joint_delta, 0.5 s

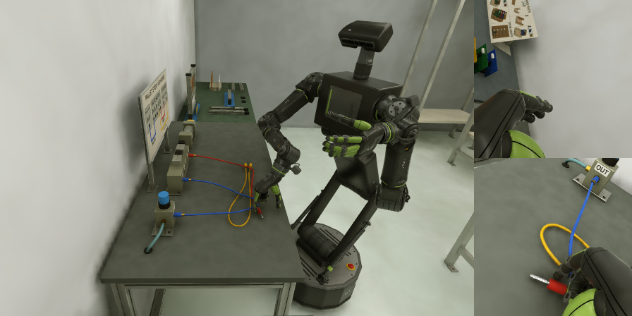R joints 59 1 -77 77 25 -81 95, 532 95 864, -1 24 -97, 95 -30 -9, 49, tips 15 3 124, 15 91 125, 6 43 74, -10 40 66, -22 39 59. L joints 29 24 21 131 46 -78 103, 499 278 1260, 64 -76 13, -76 -60 25, 96, tips 15 12 123, 21 -106 124, 4 -106 125, -13 -107 122, -28 -104 102. Torso joints 453. Base. Camera 1083 716 1540, -47 -73 -49, -85 52 4

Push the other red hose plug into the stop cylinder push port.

R475509491578476447539501t501500500i500500500m500500499r500500500l501500500 L500500501499501501499500 B500500500
